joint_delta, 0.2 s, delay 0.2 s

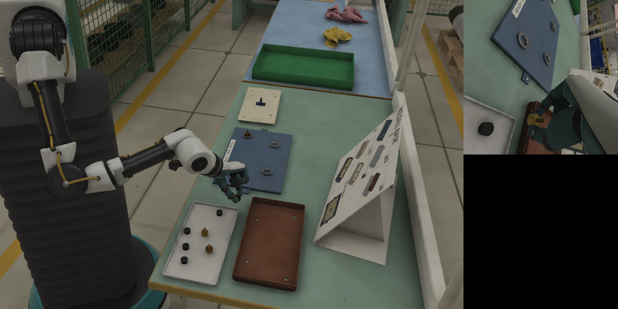R joints -2 30 108 36 -59 -48, 466 -350 865, 34 -30 -89, 68 73 1, 7, tips 15 31 124, 16 61 126, 7 44 65, -10 41 58, -21 41 53. Torso joints 403. Base. Camera 170 -1245 1687, 24 78 -58, 96 -28 3

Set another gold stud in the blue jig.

R678325363407414382493t501507498i501493498m500500499r500500500l500500500 B500500500
